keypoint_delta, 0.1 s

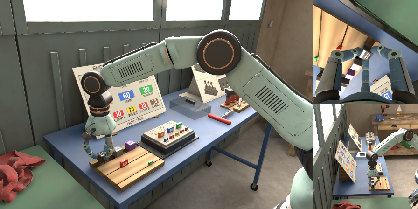R -159 460 666, 1 100 -1, -72 1 69, 26, tips 0 -19 145, 20 11 145, -19 10 145. Base. Camera 507, 2 38 92, 100 -4 0

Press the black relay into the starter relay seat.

R504479505489500510511499489t500512494i483491492m517491491
